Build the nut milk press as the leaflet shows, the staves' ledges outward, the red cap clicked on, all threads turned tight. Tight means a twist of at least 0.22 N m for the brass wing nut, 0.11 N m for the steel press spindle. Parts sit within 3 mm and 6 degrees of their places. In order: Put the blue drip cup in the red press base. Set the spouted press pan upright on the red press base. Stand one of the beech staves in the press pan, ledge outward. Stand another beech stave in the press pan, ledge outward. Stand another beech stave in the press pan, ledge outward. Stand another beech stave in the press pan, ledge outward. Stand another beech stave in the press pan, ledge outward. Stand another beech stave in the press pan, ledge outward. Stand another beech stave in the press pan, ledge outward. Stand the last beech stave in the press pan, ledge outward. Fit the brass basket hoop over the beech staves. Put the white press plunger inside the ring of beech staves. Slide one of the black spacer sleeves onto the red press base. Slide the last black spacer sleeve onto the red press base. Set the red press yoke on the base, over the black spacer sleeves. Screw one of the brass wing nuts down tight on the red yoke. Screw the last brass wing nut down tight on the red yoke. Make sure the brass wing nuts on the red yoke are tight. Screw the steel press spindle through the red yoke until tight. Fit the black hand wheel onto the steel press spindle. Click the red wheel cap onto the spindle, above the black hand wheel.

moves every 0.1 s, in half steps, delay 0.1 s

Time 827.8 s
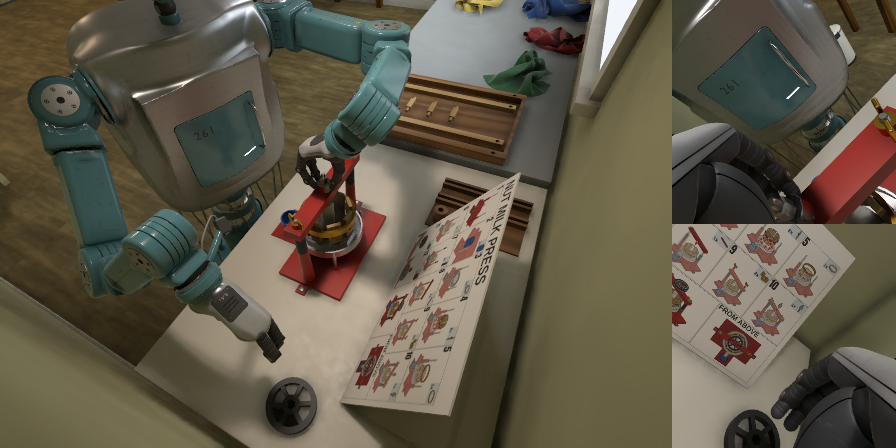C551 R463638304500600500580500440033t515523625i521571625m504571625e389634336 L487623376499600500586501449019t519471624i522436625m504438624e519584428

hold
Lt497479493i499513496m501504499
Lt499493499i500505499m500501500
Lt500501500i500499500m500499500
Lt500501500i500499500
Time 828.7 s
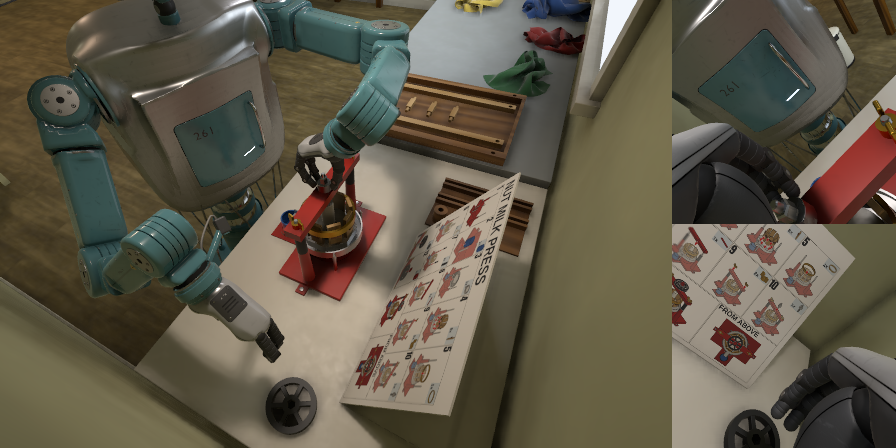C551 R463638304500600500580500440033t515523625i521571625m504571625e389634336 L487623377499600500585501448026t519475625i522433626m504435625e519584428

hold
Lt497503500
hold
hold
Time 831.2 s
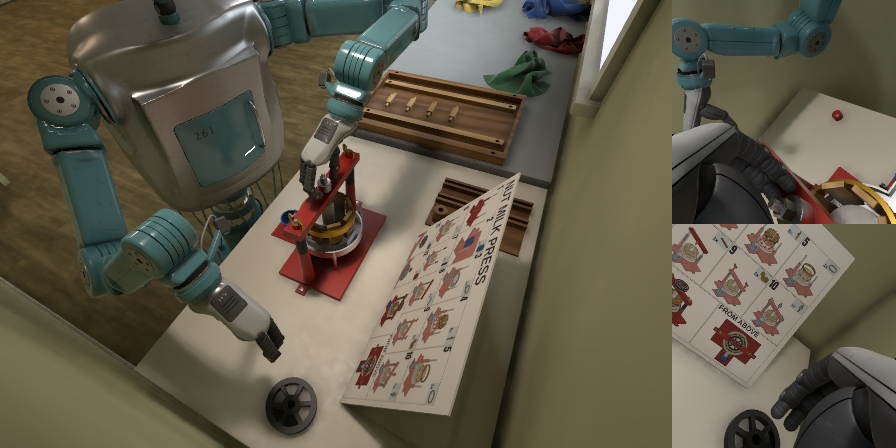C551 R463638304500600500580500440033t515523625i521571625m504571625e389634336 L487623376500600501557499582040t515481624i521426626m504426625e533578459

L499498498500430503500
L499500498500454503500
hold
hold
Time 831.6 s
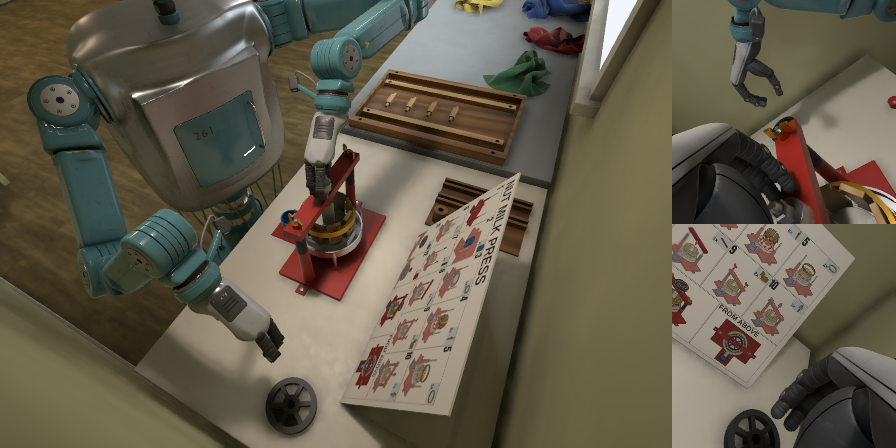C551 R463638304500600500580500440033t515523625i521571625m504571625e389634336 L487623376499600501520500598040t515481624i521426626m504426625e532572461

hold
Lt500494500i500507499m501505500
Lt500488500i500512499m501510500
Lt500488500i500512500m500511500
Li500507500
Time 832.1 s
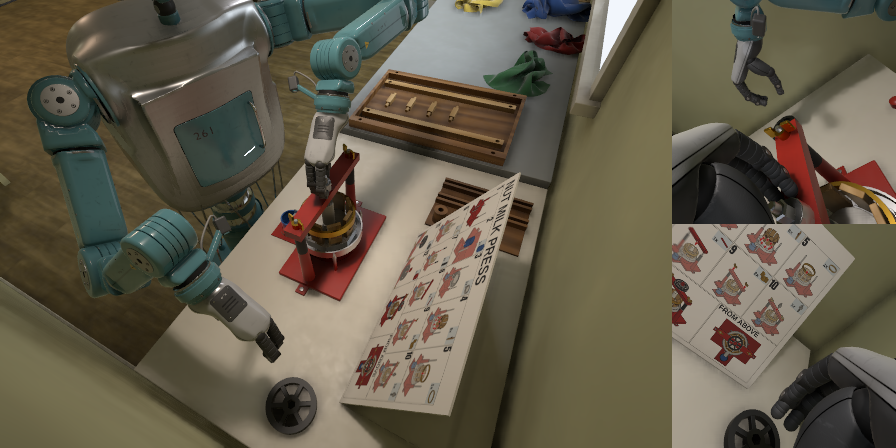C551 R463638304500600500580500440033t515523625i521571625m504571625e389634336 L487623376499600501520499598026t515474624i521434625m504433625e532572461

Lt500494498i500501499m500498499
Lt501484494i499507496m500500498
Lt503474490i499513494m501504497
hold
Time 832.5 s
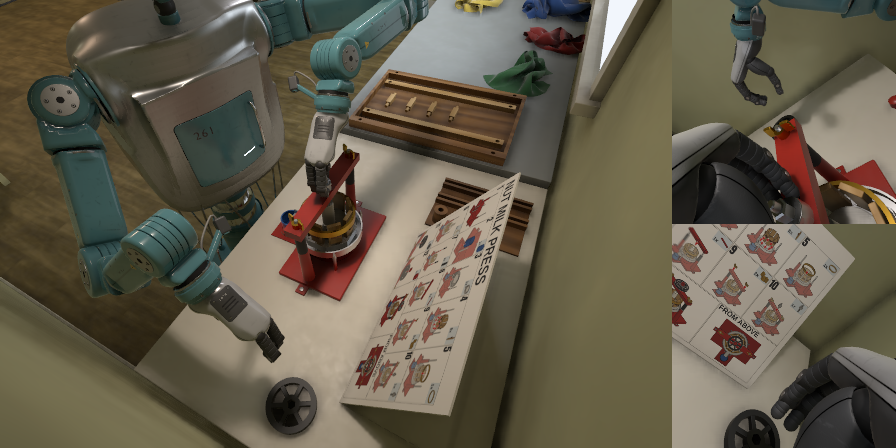C551 R463638304500600500580500440033t515523625i521571625m504571625e389634336 L487623377499600501520499598021t515472624i521436624m504435624e532572461

Lt502475491i499516495m500508498
hold
Lm500507498
Lt503474491
hold
L502498499499512498500
L502500499499532498500
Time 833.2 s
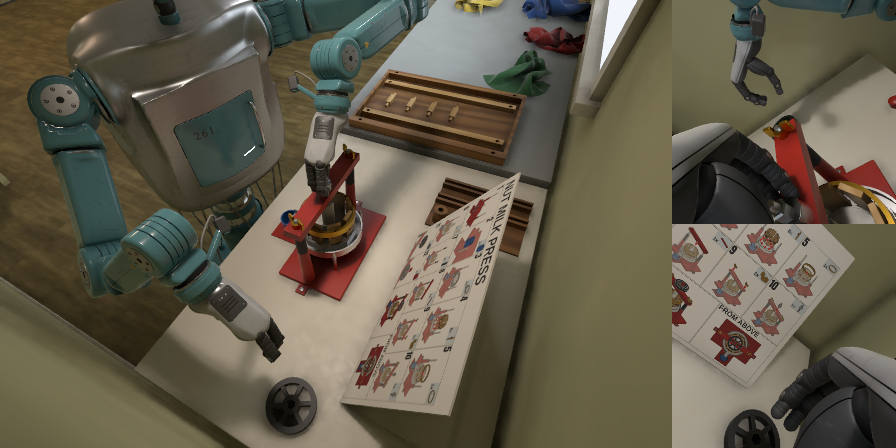C551 R463638304500600500580500440033t515523625i521571625m504571625e389634336 L487623377499600501521499598020t515471624i520437625m504436624e532572461

L500500497500546500500e500508497
L500500497500552500500
L499500498500554500500t498475490
L499500498500554500500
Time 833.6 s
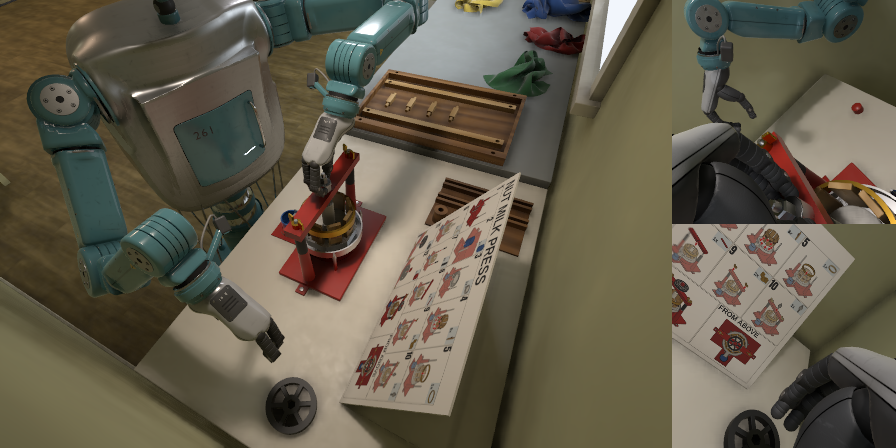C551 R463638304500600500580500440033t515523625i521571625m504571625e389634336 L487623377500600501551499586019t520471624i520436625m504437624e533574460

L499500498500552500500t495475491
L499500498500552500500
L499498498500554500500t493476491i500517494
L499498498500554500500
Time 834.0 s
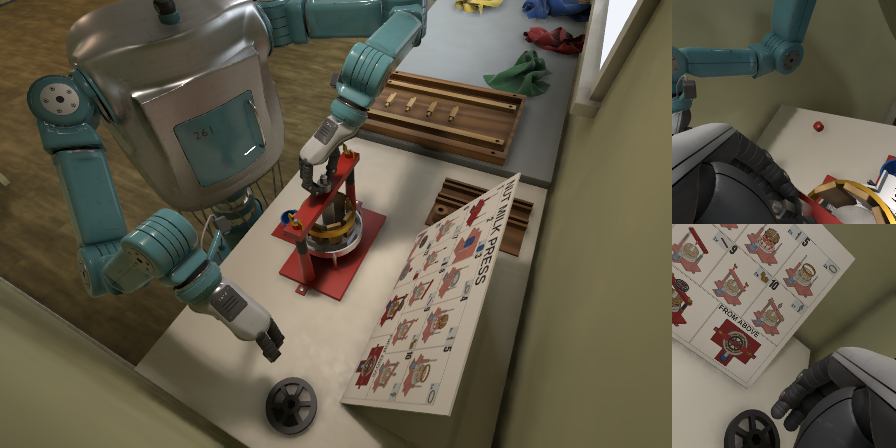C551 R463638304500600500580500440033t515523625i521571625m504571625e389634336 L487623377500600501579499561018t521470624i520436625m504438624e532580456

L499500496500546500500t491476491e490506465
L501498494500532500500
L501498494499524498500
L501498494499520498500t489477491i501514495m501506498
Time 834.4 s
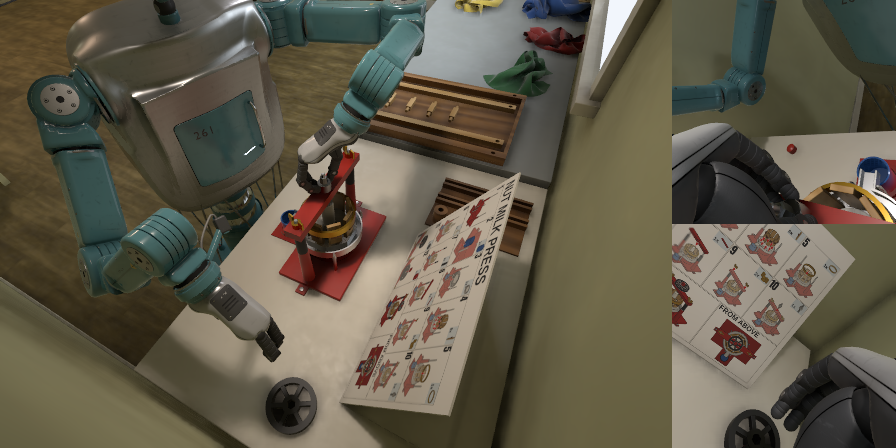C551 R463638304500600500580500440033t515523625i521571625m504571625e389634336 L487623377500600501593499536016t522469624i520439624m504437624e530582450

L501498492500518500500
L501498492500518500500t487478490
L501498492499526498500i499511495m501507497
L500498490497538500500
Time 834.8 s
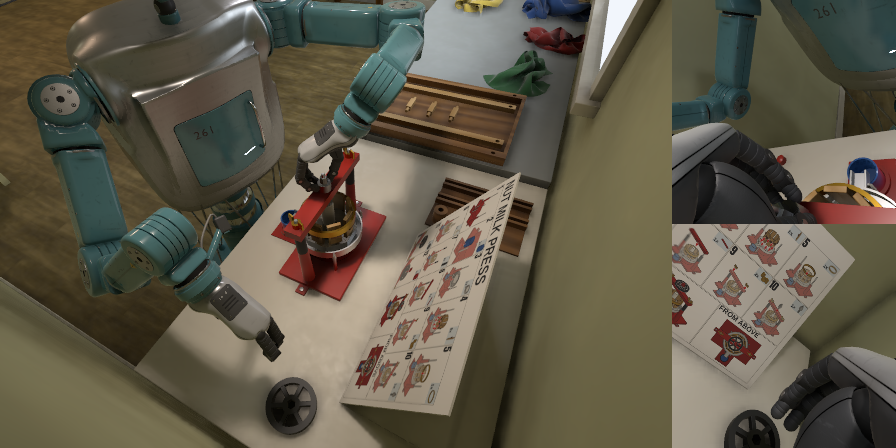C551 R463638304500600500580500440033t515523625i521571625m504571625e389634336 L487623378500600502597499523014t522467623i522441624m504437624e529583447

L502498489497540500500t486480491i498508496
L501498487499532498500t496479492i498510497m500506498
L499498486499522498500
L499496486500518500500
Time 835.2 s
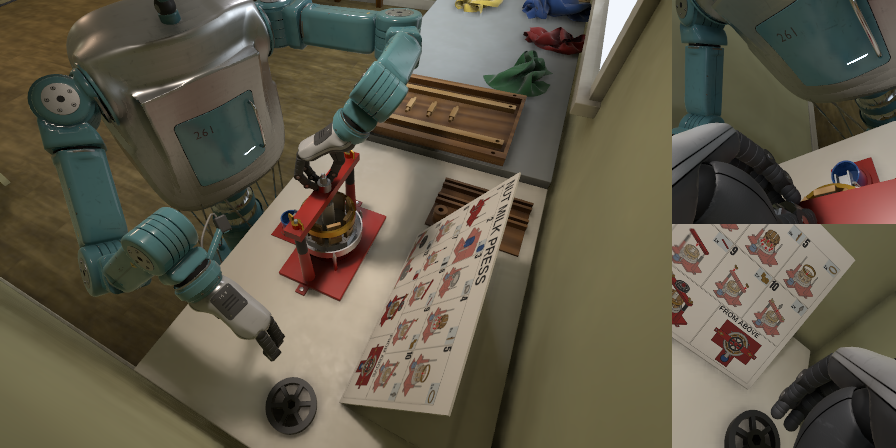C551 R463638304500600500580500440033t515523625i521571625m504571625e389634336 L487624378501600501600499498011t524465622i521441623m504436624e527584441

L499498488500518500500
L499498488497518500500e490492483
L499498488497524500500
L499498488499538498500t493479491i499515494m501509497
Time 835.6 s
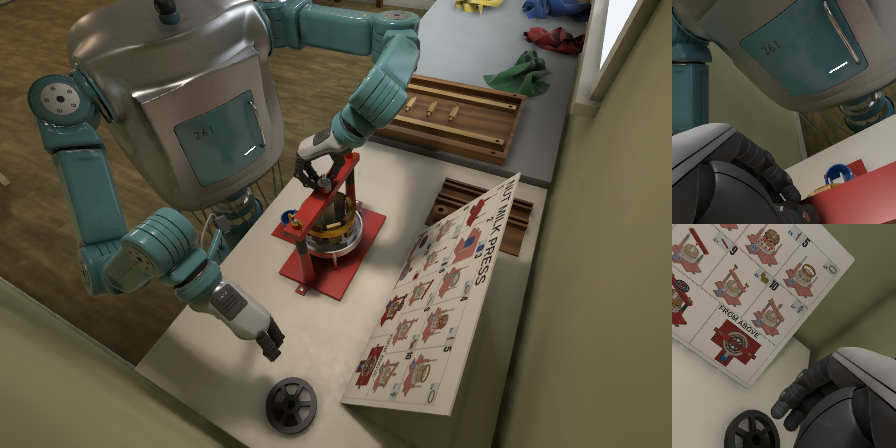C551 R463638304500600500580500440033t515523625i521571625m504571625e389634336 L487624378500600501598500481009t526463622i521441624m504437624e525584437

L499498488499548498500
L499498488499552498500
L499496488499540498500
L499496488499520498500
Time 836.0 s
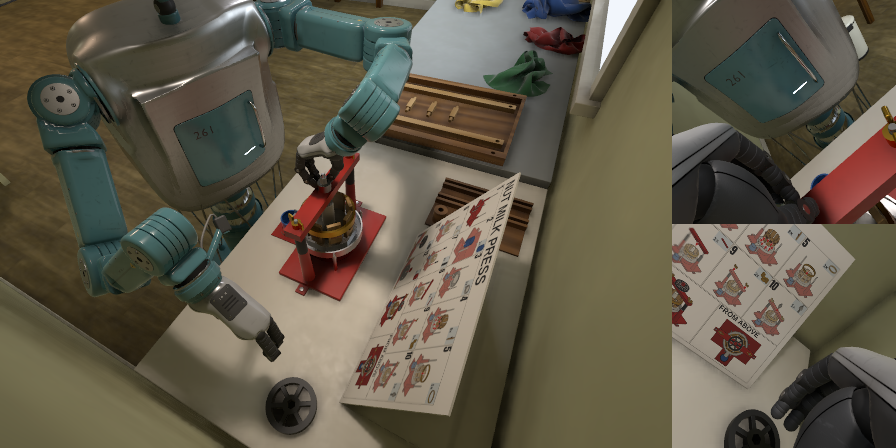C551 R463638304500600500580500440033t515523625i521571625m504571625e389634336 L487624378501600501588500452004t530459621i520441624m504440624e521584430

hold
hold
L500500497500500500500
hold
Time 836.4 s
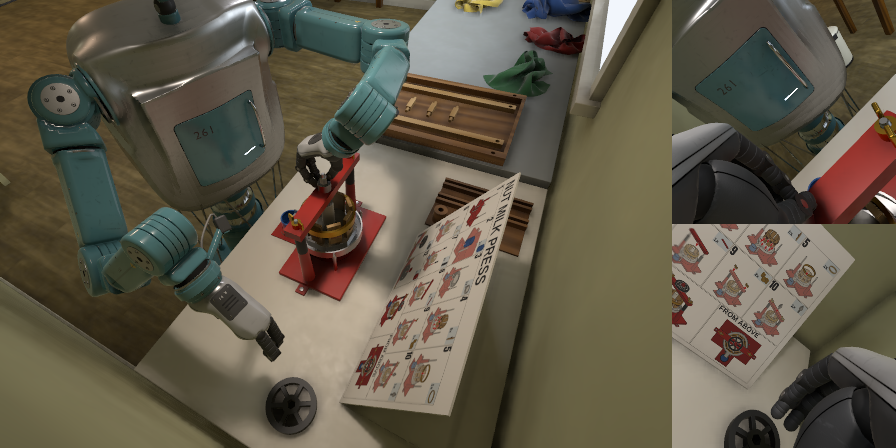C551 R463638304500600500580500440033t515523625i521571625m504571625e389634336 L487623378500600500585500448000t531455619i519440624m504440624e519584428

Lt489490496i501516494m500508497
hold
L501502492t493496499i500514495m500507498
Lt493502502i499508497m500503499
Lt491517506i499495500m500493501
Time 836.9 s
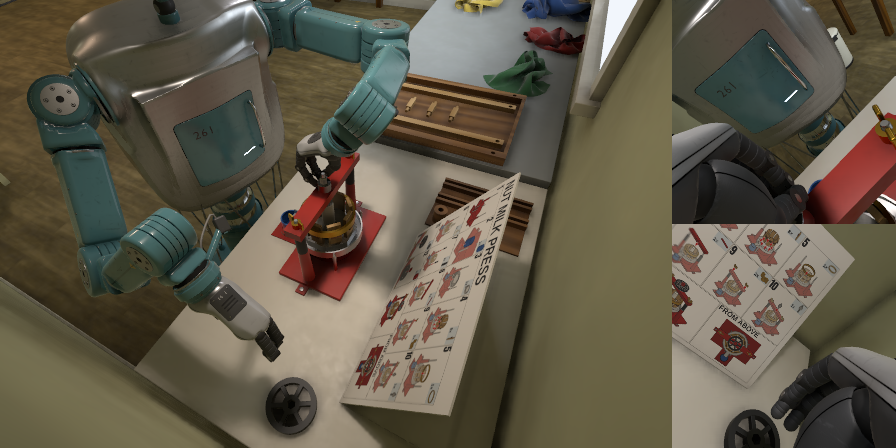C551 R463638304500600500580500440033t515523625i521571625m504571625e389634336 L486623378500600501585500447000t529448616i521444624m504442624e519584429

Lt489531508i500484501m500486501
Lt489535508i500483502m500485501
Lt486540508m500490501
Lt484544507
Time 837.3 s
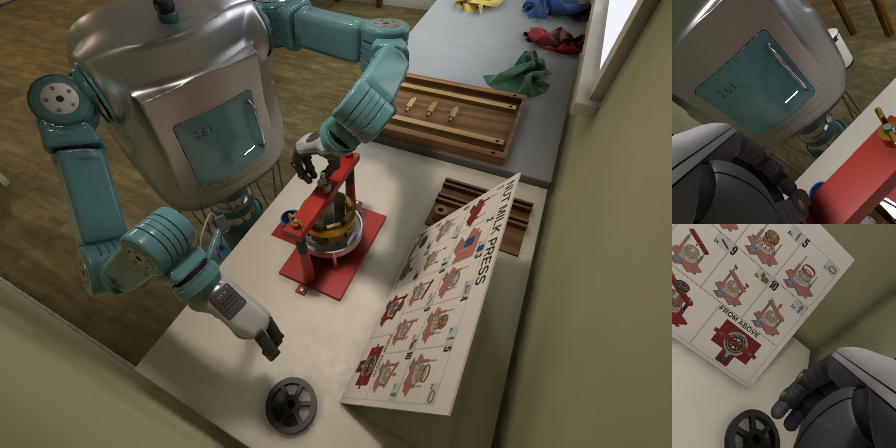C551 R462638305500600500580500440033t515523625i521571625m504571625e389634336 L486623379500600501585500448012t528454617i521427626m504427625e519584429

Lt482548506
Lt480551504
Lt478537498
Lt498495500
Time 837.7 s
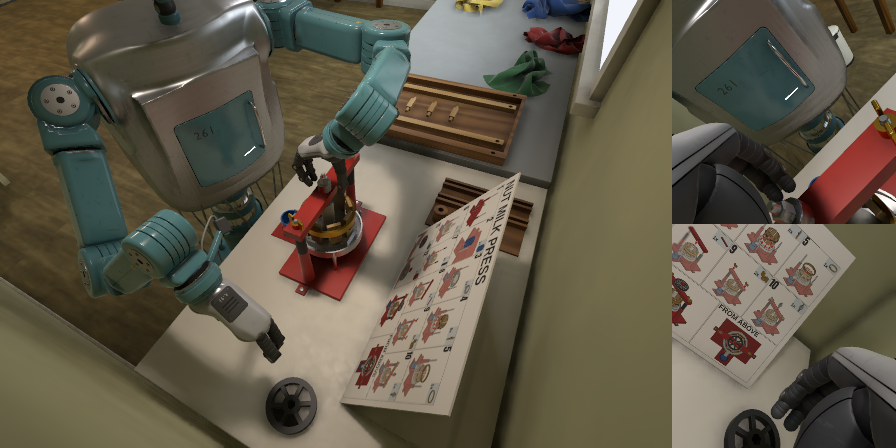C551 R463639304500600500580500440033t515523625i521571625m504571625e389634336 L487624377500600500585500448059t511500624i521426626m504426625e519584429

Lt506480502
Lt509478502
Lt505487500
hold
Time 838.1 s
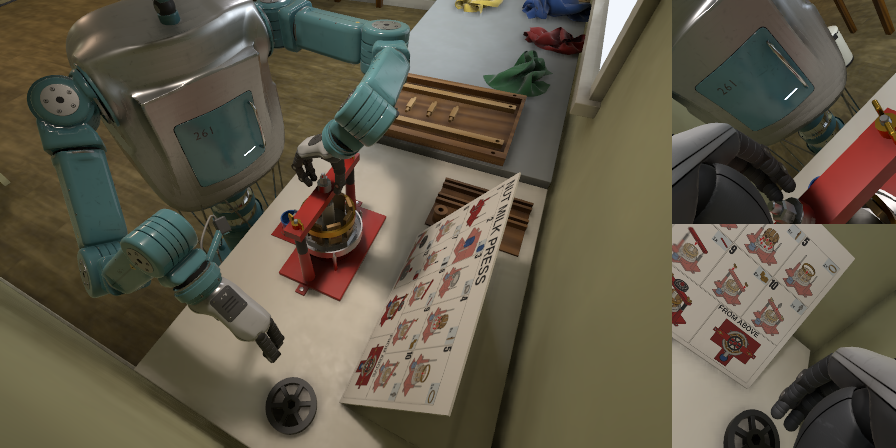C551 R463638304500600500580500440033t515523625i521571625m504571625e389634336 L487624377500600500585500448044t514485625i521426626m504426625e519584428

hold
hold
hold
L499498496499470498500
L500496493499440498500
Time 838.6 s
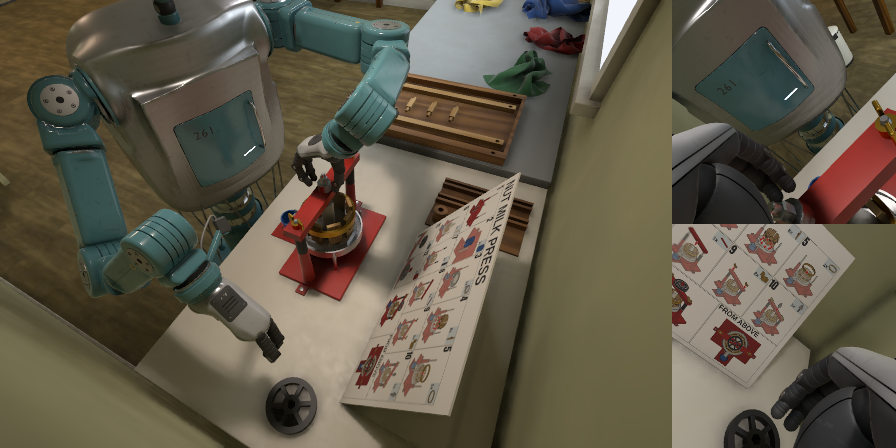C551 R463638304500600500580500440033t515523625i521571625m504571625e389634336 L487624377501600500587500450040t515481624i521426626m504426625e519584428

L501498494500426500500e534498550
L502500496500424500500
L500498497498426501500
L500498497498426501500
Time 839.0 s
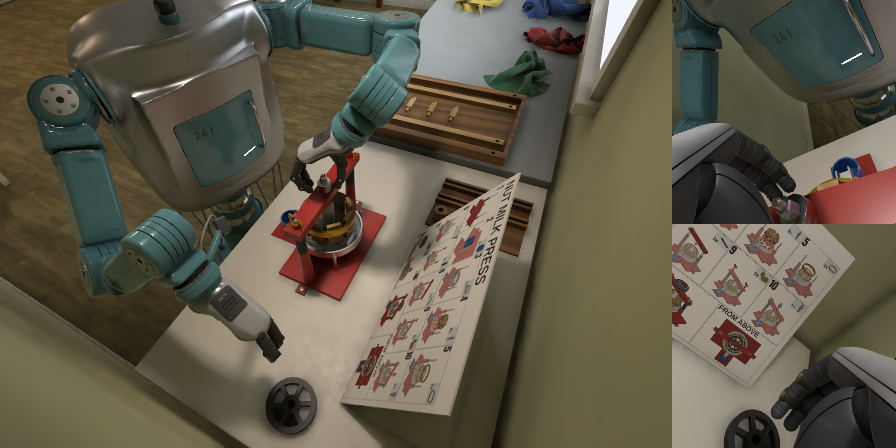C551 R463638304500600500580500440033t515523625i521571625m504571625e389634336 L487623376502600501600498501040t515481624i521426626m504426625e526584438

L500500497500426503500e524488557
L502500499501426502500
L500500500500426500500
L499500498498426501500
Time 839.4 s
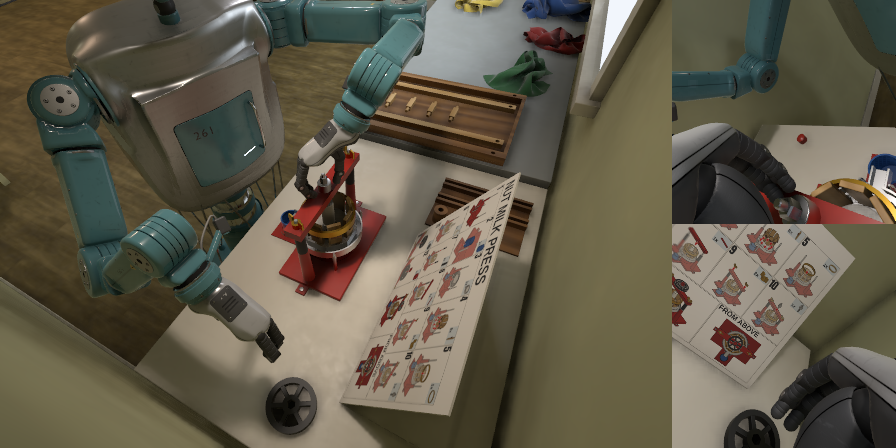C551 R463638304500600500580500440033t515523625i521571625m504571625e389634336 L487623375501600501585499553040t515481624i521426626m504426625e531582451

L500500497498426501500
L500500497500426500500e503462528
L499500498500426500500
L499498498500430503500
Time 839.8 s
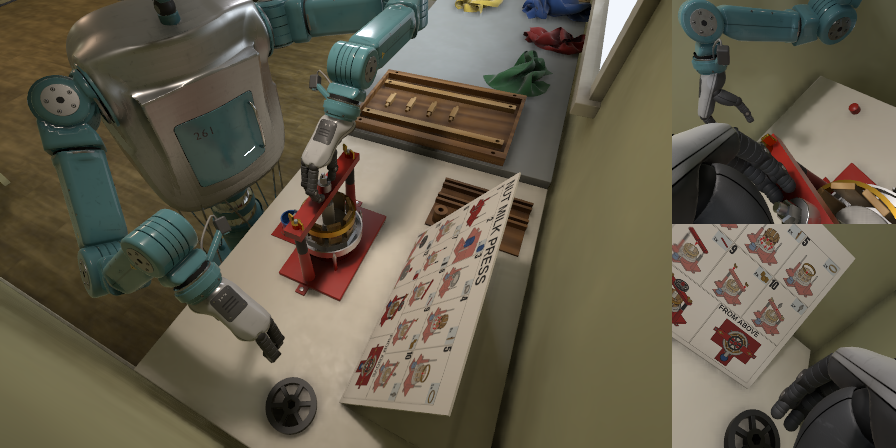C551 R463638304500600500580500440033t515523625i521571625m504571625e389634336 L487623375501600501545499589040t515481624i521426626m504426625e532576459

L500498497500454503500
hold
hold
L500500500
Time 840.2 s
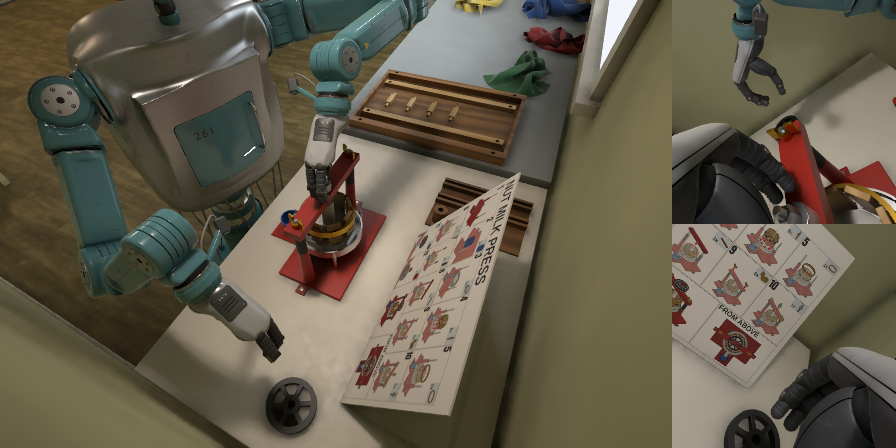C551 R463638304500600500580500440033t515523625i521571625m504571625e389634336 L487623375500600501520499598040t515481624i521426626m504426625e532572459

Lt500501500i500504500m500503500
Li500510500m500509500
Li500514500m500512500
Li500507499m500512500
Li500506499m500506500
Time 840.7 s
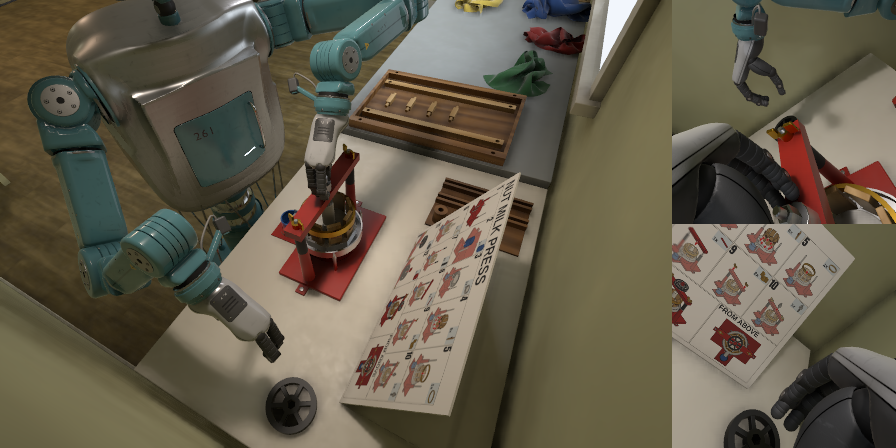C551 R463638304500600500580500440033t515523625i521571625m504571625e389634336 L487623375500600501520499598031t515482624i521437626m504435626e532572459

Lt500496500i500504499m500500499
Lt501487498i500509498m500501498
Lt500495500i500501500m500501500
Lt501491499i500503499m500503500
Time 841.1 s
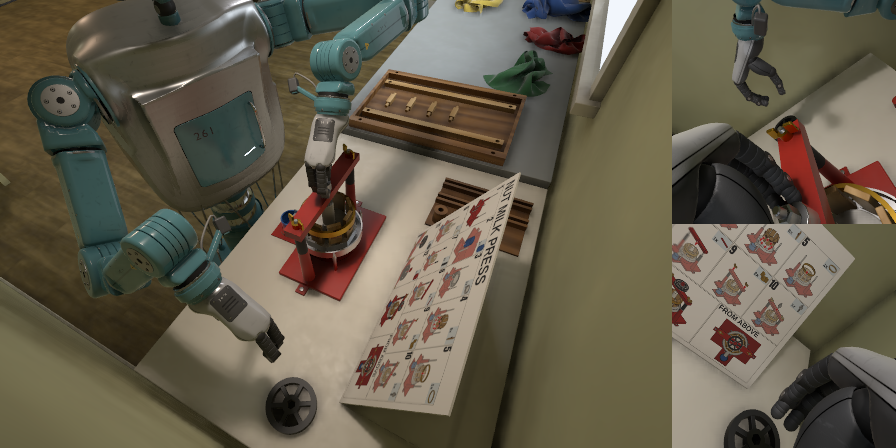C551 R463638304500600500580500440033t515523625i521571625m504571625e389634336 L487623375500600501520499598024t515479624i521442625m504439624e532572459

Lt502481496i499510496m500505499
Lt503471491i499517493m500508496
hold
Lt503471491i499519492m501507497
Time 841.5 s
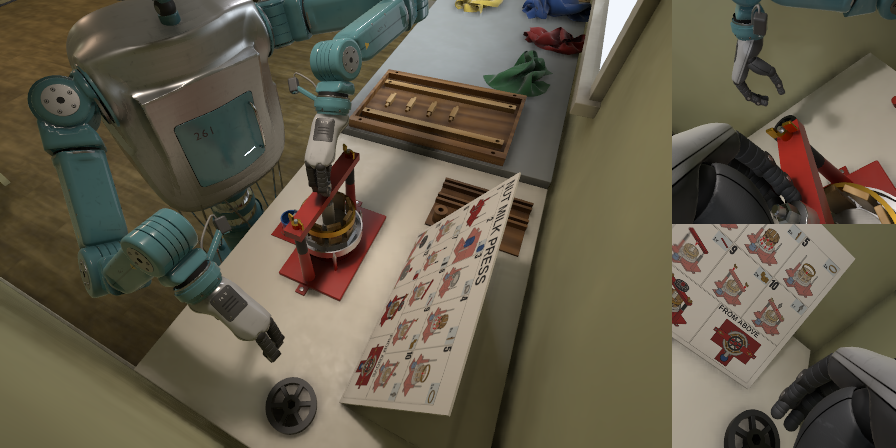C551 R463638304500600500580500440033t515523625i521571625m504571625e389634336 L487623375500600501520499598020t515477624i521442625m504443623e532572459

Lm501507498
hold
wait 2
L502500499499520498500
L502500499499542498500
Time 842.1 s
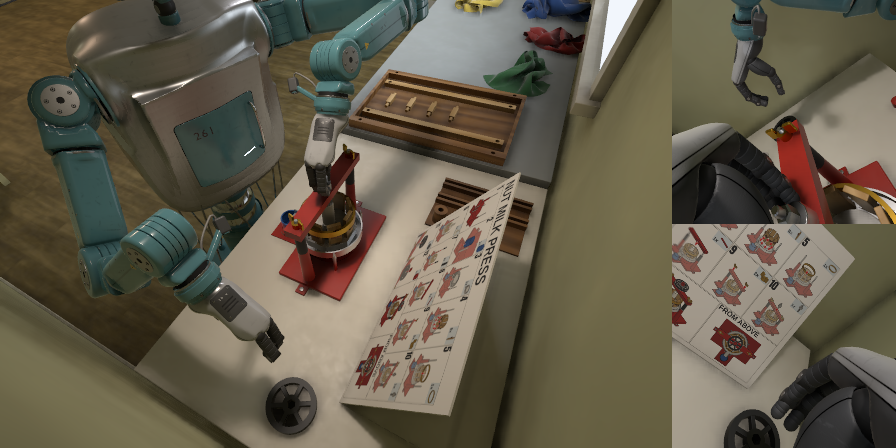C551 R463638304500600500580500440033t515523625i521571625m504571625e389634336 L487623375500600501522499598020t514477624i519442625m504444624e532572459

L502500499500552500500
L500500497500552500500
L499500498500552500500t497471491i502520492e498518484
L499500498500554500500
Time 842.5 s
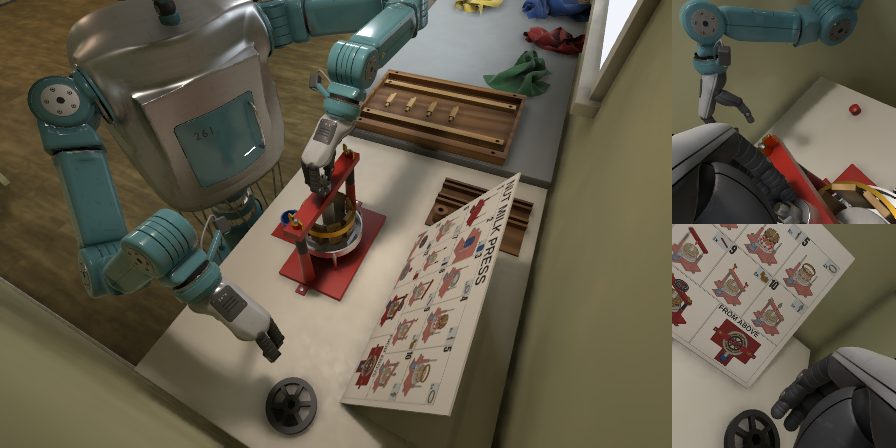C551 R463638304500600500580500440033t515523625i521571625m504571625e389634336 L487623375500600501555499584018t522477624i518441625m504446624e532576459

L500500500500554500500t491472490m500503498
L502502499500552500500t489474491i495517492
L500500497500540500500t487477492i494514494
L502500499500490500500t485478493m501503499
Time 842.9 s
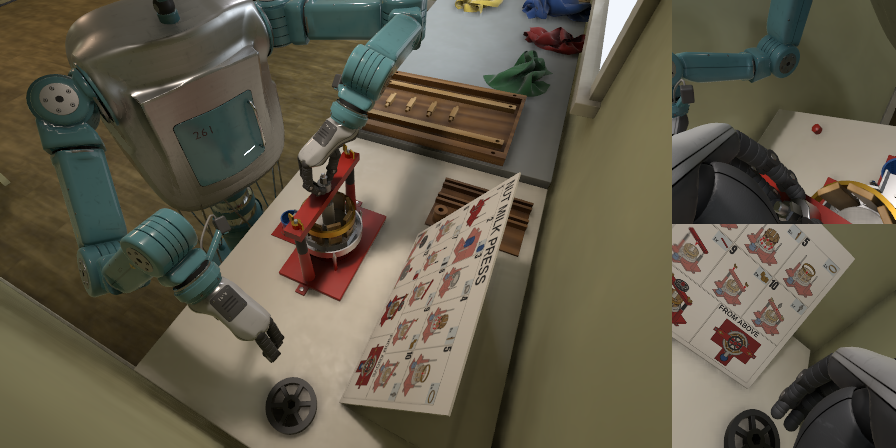C551 R463638304500600500580500440033t515523625i521571625m504571625e389634336 L486623375500600501583499556017t525475624i521441625m504445624e531581453

Li499517493m501504498
Lt486478493
hold
hold
L502500499500500500500t486477492m501506497
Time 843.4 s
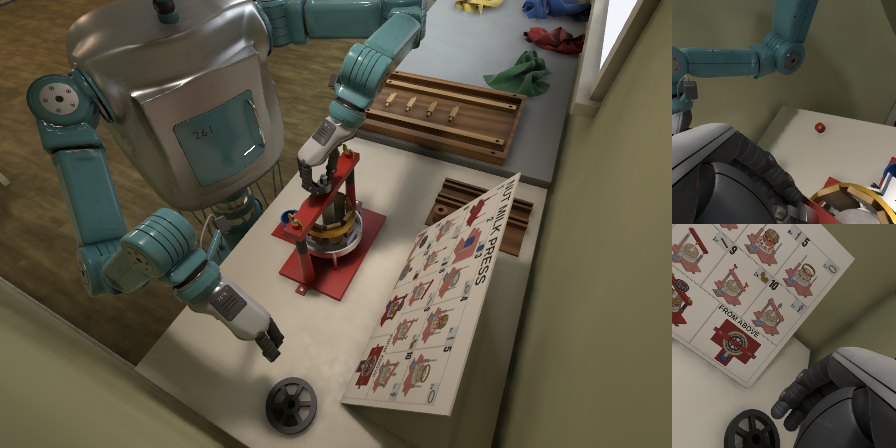C551 R463638304500600500580500440033t515523625i521571625m504571625e389634336 L486623376500600501576499565018t521476624i522442625m504443624e532580455

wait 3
L500500500500500500500
hold
hold
Lt488477492i499514494
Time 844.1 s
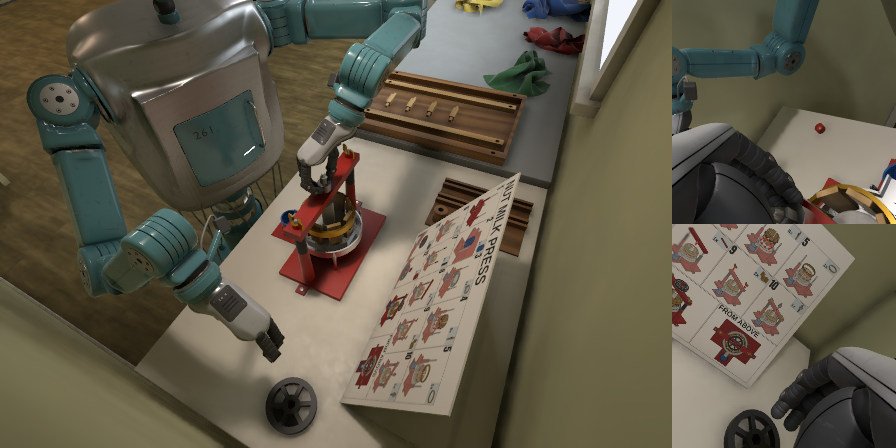C551 R463638304500600500580500440033t515523625i521571625m504571625e389634336 L486623376500600501576500565018t518476624i522444625m505442625e532580455

hold
Li499512495m500510496
Lt494489497i499506498m500505498
Lt501500500i499500500m500501500
Lt500501500i499499500m501499500
Lt499501500i500498500m500498500
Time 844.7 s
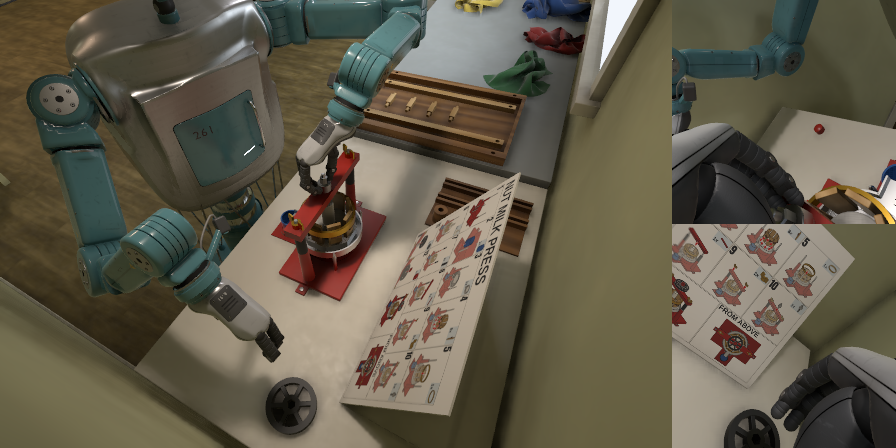C551 R463638304500600500580500440033t515523625i521571625m504571625e389634336 L485623376500600501576500565020t519477624i522444625m504441625e532580455

Lt498501500i500498500m500497500
Lt499502500i500498500m500497500
Lt498506500i500487500m500489500
Lt497508500i500483500m500488500
